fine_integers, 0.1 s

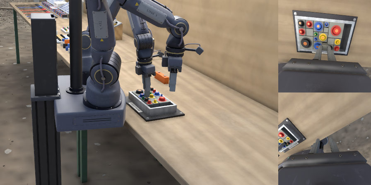R 290 -323 1082, 0 0 -100, -30 -95 0, 33. L 300 12 955, 13 2 -99, 17 -99 0, 18. Base. Camera -195 -1515 1534, 27 90 -35, 96 -27 5
29003,-32261,108233,-31035,4747,-19,3320,29967,1165,95458,-31111,-2603,-2117,1788,0,0,0

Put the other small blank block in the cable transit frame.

29011,-32272,108228,-31038,4747,-23,3320,30013,1131,94912,-31115,-2607,-2122,929,5,1,0
